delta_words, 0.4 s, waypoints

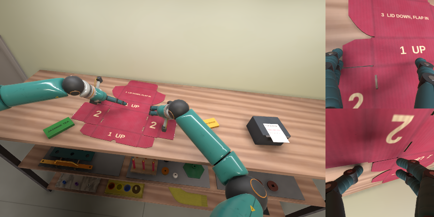R 20 550 526, -24 75 62, -96 -28 -3, 60, tips 0 -40 146, 12 38 146, -12 38 146. L -231 545 593, 34 78 52, 93 -17 -34, 126, tips 0 75 145, 12 -74 147, -12 -77 146. Base. Camera 578, 4 70 71, 100 -6 0

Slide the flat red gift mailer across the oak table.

R right 39 down 2 near 23 tipnear 1 open 6t500495500i500500500m500500500 L right 40 near 24 tipaway 0m500505501 B500500500
